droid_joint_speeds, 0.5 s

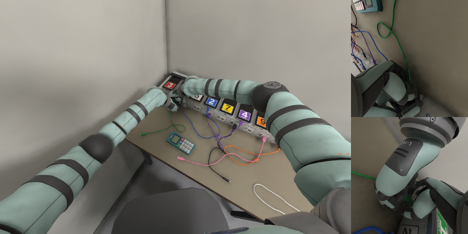R joints 80 37 -87 65 91 -34 2, 640 -91 779, 12 -10 -99, 61 79 0, 5, tips 15 27 91, 18 50 92, 5 38 52. L joints 62 5 -40 53 68 -61 -100, 627 -80 780, 79 -19 -58, 53 69 50, 1, tips 14 -29 90, 15 -48 92, 5 -36 62. Torso joints 217. Base. Head -9 46. Camera 154 -12 1328, 57 -10 -82, -15 -99 2

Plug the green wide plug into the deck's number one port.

[0.00, 0.00, 0.00, -0.01, 0.01, 0.00, -0.01, 1.00, 0.000, 0.000, 0.000, 0.000, 0.000, 0.000, 0.000, 0.000, 0.000, 0.04, -0.03, 0.01, -0.10, 0.02, 0.03, -0.06, 1.00, 0.000, -0.003, 0.000, 0.000, -0.004, 0.000, 0.000, 0.000, 0.002, 0.000, 0.000, 0.000, 0.000, 0.00, 0.00]
